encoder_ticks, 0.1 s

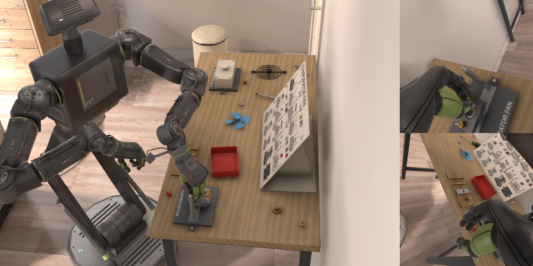R joints 69 58 -72 134 78 -60 6, 341 -105 971, 0 0 -100, 37 93 0, 20, tips 15 29 125, 24 65 125, 6 64 125, -10 40 66, -21 39 60. L joints 78 6 -82 77 43 -76 65, 575 -67 947, 0 0 -100, -99 14 0, 2, tips 16 -39 125, 24 -57 125, 6 -54 125, -10 -43 57, -22 -41 52. Torso joints 437. Base. Camera 1368 -888 2193, -51 56 -65, 78 62 -7
2830,2713,1224,3574,2936,1362,2115,20,15,29,125,24,65,125,6,64,125,-10,40,66,-21,39,60,2931,2115,1114,2923,2538,1181,2786,2,16,-39,125,24,-57,125,6,-54,125,-10,-43,57,-22,-41,52,437,0,0,2048

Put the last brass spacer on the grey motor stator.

2830,2713,1224,3574,2936,1362,2115,21,15,30,125,24,66,125,6,65,125,-10,41,66,-21,40,60,2921,2114,1110,2918,2529,1190,2788,0,17,-45,123,22,-51,124,6,-53,125,-10,-43,57,-21,-41,52,437,0,0,2048
